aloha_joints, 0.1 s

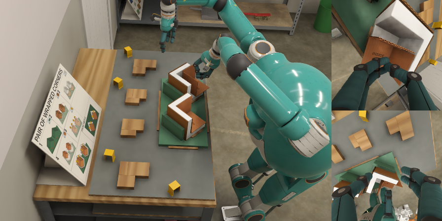R joints 108 99 -61 98 -72 107 -32, 448 -417 263, 0 0 -100, -49 -87 0, 63, tips 0 -41 146, 12 39 146, -12 40 147. L joints 154 -8 -92 72 -77 61 79, 304 -337 144, 33 -24 -91, 75 -52 41, 0, tips 0 2 142, 12 -3 145, -12 -3 145. Torso joints 407. Base. Camera 687 930 1228, -13 -69 -71, -99 15 4
[2.687, -0.141, -1.601, 1.263, -1.350, 1.059, 1.379, 0.00, 0.000, 0.002, 0.142, 0.012, -0.003, 0.145, -0.012, -0.003, 0.145, 1.883, 1.734, -1.071, 1.710, -1.256, 1.869, -0.564, 0.50, 0.000, -0.041, 0.146, 0.012, 0.039, 0.146, -0.012, 0.040, 0.147, 0.407, 0.000, 0.000, 0.000]

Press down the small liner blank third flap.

[2.689, -0.145, -1.624, 1.282, -1.381, 1.029, 1.414, 0.00, 0.000, -0.015, 0.131, 0.012, 0.012, 0.137, -0.012, 0.012, 0.137, 1.883, 1.734, -1.071, 1.710, -1.256, 1.869, -0.563, 0.51, 0.000, -0.041, 0.145, 0.012, 0.040, 0.146, -0.012, 0.040, 0.147, 0.407, 0.000, 0.000, 0.000]
